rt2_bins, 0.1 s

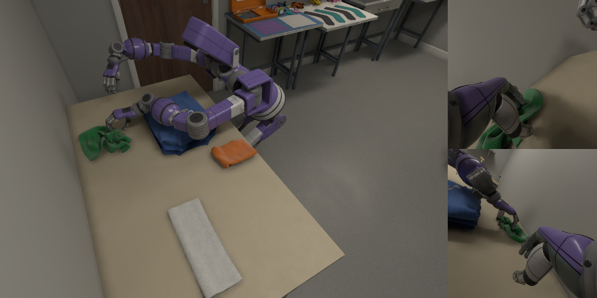R 651 -301 891, 17 26 -95, 55 78 31, 36, tips 15 22 124, 21 72 125, 4 73 125, -13 73 122. L 713 -65 836, 47 -9 -88, -86 16 -47, 47, tips 14 -16 125, 21 -77 126, 4 -77 126, -13 -78 122. Base. Camera 728 1020 1697, -34 -59 -73, -87 49 2

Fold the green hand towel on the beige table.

0 128 128 128 128 128 128 159 128 128 128 128 128 128 128 128 128 128 128 128 129 128 126 128 128 129 131 128 128 128 128 128 128 128 128 128 128 128 128 128 128 128
